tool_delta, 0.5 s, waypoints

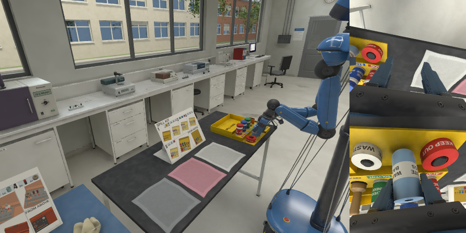R 640 749 1455, -55 79 29, -46 0 -89, 51. L 581 660 1225, -18 97 16, -66 0 -75, 59. Base. Camera 832, -1 39 92, 100 3 0

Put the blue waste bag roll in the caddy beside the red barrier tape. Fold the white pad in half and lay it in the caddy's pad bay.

R507500509500500500493 L500500500 B500500500
